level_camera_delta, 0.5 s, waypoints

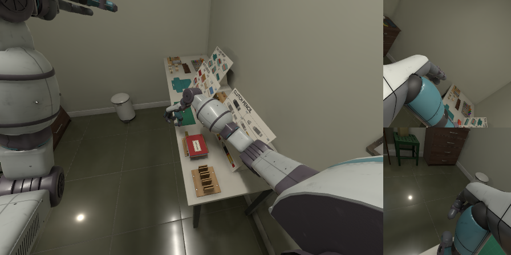R -118 659 664, -7 97 -21, -84 6 54, 17, tips 24 32 133, 26 84 136, 9 55 93. L -276 57 550, 59 30 75, 79 -4 -61, 119, tips 21 14 152, 30 -130 154, 6 -130 154. Base. Head -22 46. Camera 749, 0 72 69, 100 0 0

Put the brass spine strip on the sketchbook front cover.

R561520500475439510501t500499501i500500500m500499500 L500500500 B500500500 E500500
